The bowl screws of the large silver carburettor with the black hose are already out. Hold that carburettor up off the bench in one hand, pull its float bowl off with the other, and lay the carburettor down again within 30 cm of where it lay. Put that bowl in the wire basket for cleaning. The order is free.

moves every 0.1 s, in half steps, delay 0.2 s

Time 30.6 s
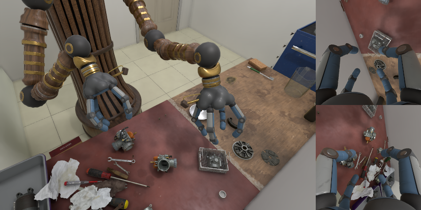C548 R463631351544571445450468419106t500437679i563500679m500563679r438500679e356651401 L558635339525581448420548536089t500555679i554500679m499446678r446500679e498612466

hold
hold
hold
hold
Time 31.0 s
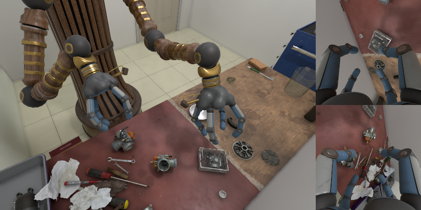C548 R463631351544571445450468419106t500437679i563500679m500563679r438500679e356651401 L558635339525582448420548536089t500555679i554500679m499446678r446500679e498612466

done
